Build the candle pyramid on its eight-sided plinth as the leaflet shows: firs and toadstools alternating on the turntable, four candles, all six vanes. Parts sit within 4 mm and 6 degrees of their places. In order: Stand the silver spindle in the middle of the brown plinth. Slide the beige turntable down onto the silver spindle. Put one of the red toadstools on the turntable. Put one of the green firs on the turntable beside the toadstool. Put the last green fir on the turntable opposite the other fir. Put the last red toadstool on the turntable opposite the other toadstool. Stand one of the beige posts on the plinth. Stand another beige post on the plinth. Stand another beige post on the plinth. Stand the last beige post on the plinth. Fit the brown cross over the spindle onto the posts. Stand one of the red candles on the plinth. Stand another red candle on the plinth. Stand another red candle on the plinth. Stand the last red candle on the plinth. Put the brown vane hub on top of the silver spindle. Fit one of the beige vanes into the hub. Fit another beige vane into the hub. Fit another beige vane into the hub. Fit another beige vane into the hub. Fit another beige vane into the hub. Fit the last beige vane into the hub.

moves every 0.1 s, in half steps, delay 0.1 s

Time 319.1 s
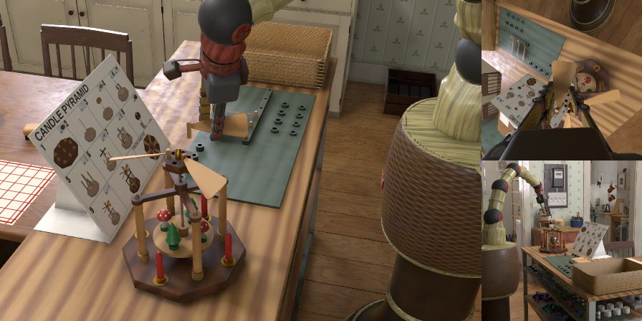C535 R488640483490591540524541412032e580549512

R503520498500496500500
R503508500
hold
R504498502
hold
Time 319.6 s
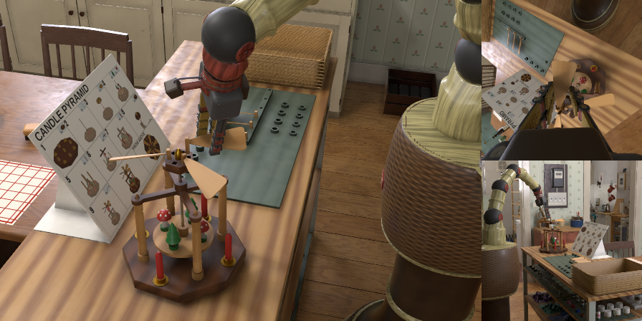C535 R487645481488591540529541413032e579550510

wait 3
R505496504
R505496507
hold
R503496505
hold
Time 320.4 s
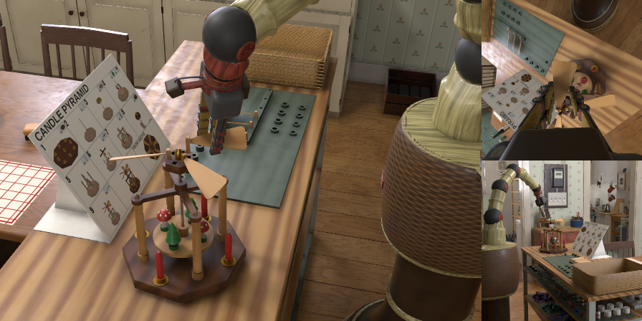C535 R488645482488591540528541413032e580550511

hold
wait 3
R504500502
R502502503
R502504503
R504504502
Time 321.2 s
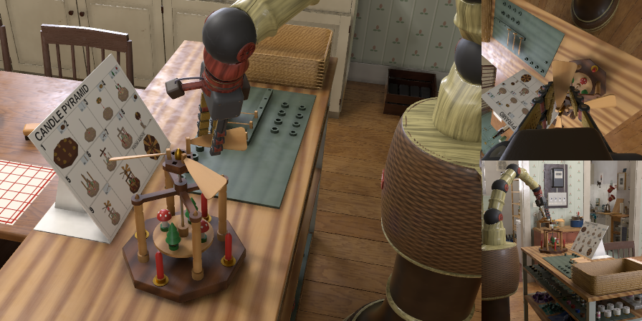C535 R488645482488591540528541413032e579550511

R504504502
R504504502
R504504502
R504504502
R501504502
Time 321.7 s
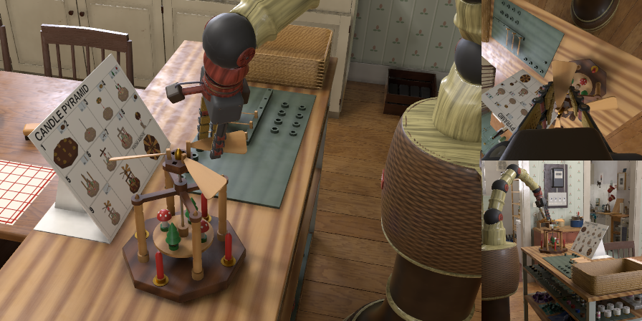C535 R488648482488591540528541413032e579550511

R501504502
R504502502
R504498502
hold
hold
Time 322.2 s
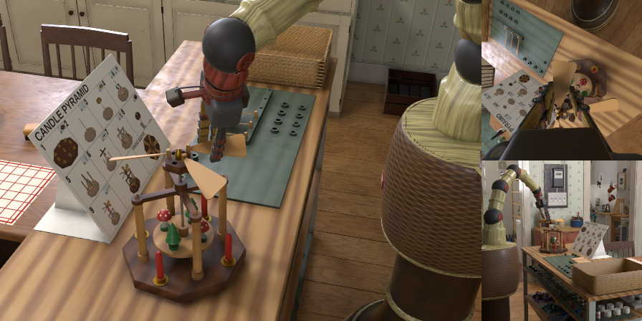C535 R487649482488591540528541413032e579551510

hold
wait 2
R505502504498500504500
R508508504496498505500
R508510504496498505500
R505506504497498507513
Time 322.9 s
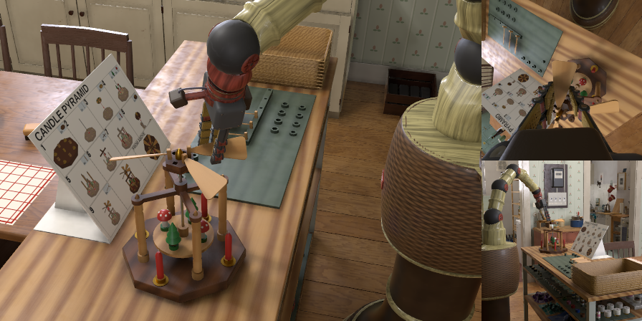C535 R488651483486591538528541413032e580550511

R504504502
R504500502
hold
hold
hold
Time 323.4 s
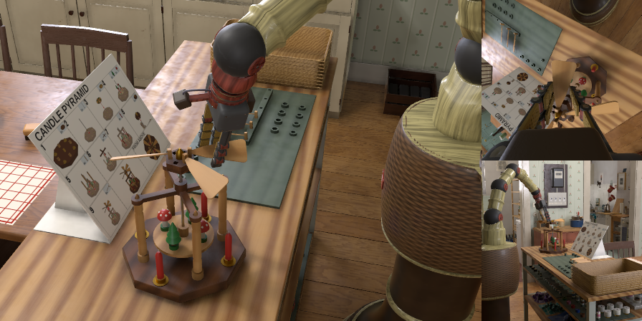C535 R488652483484591537528541413039e581549512

hold
hold
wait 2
R505486497
R505474494
R507454493
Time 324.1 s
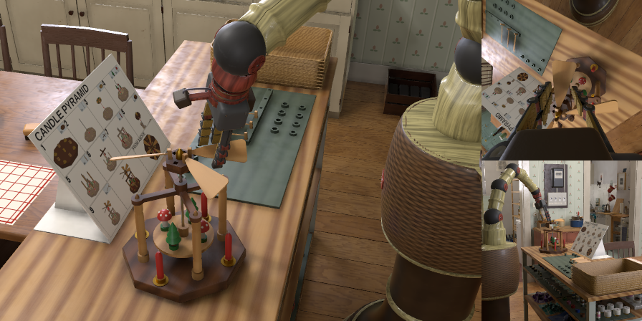C535 R488651482484591537528541413045e581549512

R509440496500502500500
R506440505500506500500
R505456521500514500500
R508476541500526500500
R508488559500536500500
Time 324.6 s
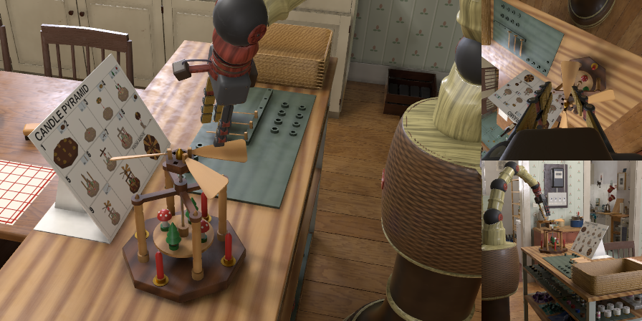C535 R490639484486591538521540411045e584546513

R511498573500546500500
R514504581500552500500
R515508586500554500500
R515510586500554500500
R513512584502554499500
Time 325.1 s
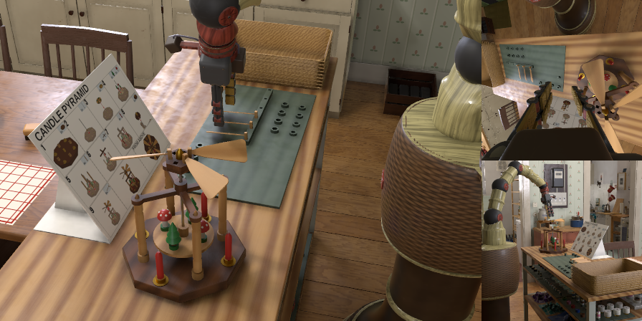C535 R492640504504592540480540410045e580546520

R515514583502554499500
R513514584500554500500
R513512584500554500500
R513510584500554500500
R513512584502554499500
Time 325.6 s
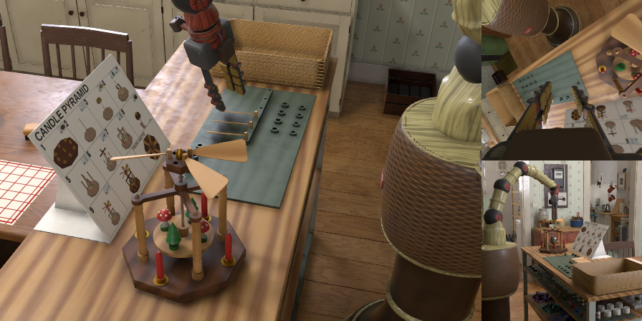C535 R494644524522592533443540428045e575547531

R513514584502554499500
R512516582500554500500
R512518582501554502500
R515520583501554502500
R514524581500554500500
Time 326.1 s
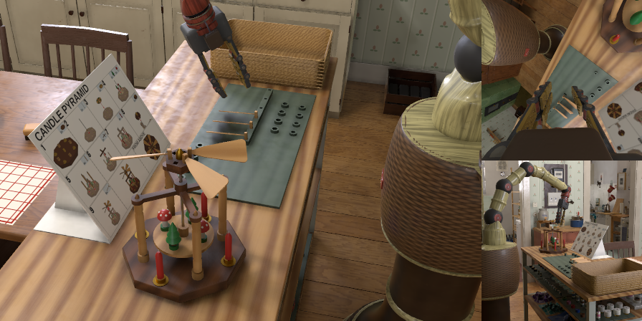C535 R496650548536592517413540470045e570549544

R512526582500554500500
R511530583502552499500
R511532581502552499500
R513534579500552500500
R514536581500552500500
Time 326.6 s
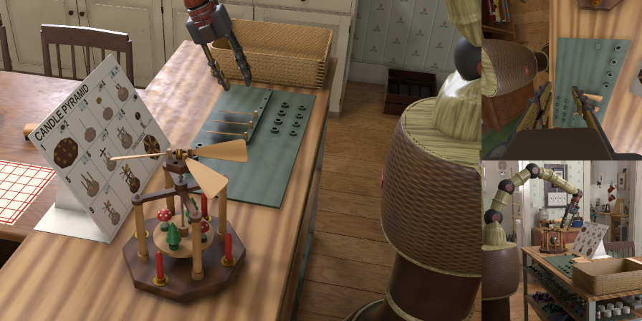C535 R498657568541591499409541511045e567552559

R512538582501552502500
R509540582501552502500
R510542579500552500500
R510544579500552500500
R511544581501552502500
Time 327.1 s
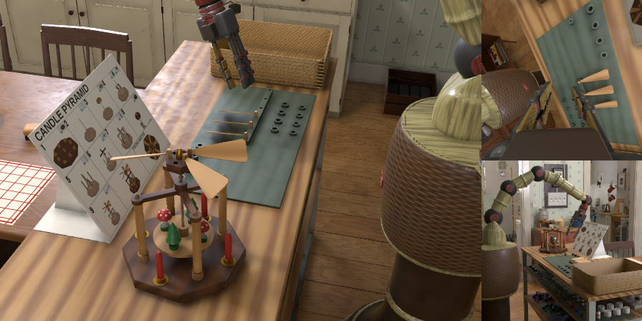C535 R500670592534591477428541556045e565557575

R511544581501552502500
R512542578500554500500
R510542579502554499500
R510544579502552499500
R509544577501552502500
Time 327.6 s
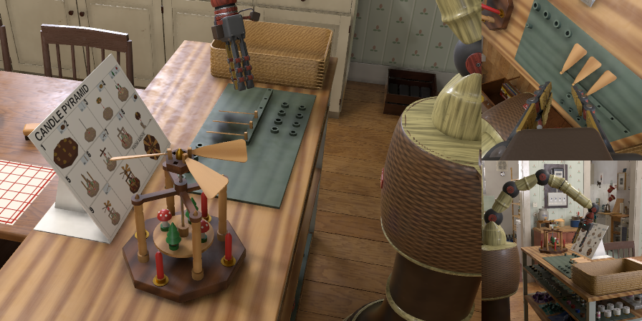C535 R502682614520591463465541584045e567564592

R508550576501550502500
R510556572501548502500
R508562559502540499500
R506562543503530500500
R502552523503518500500
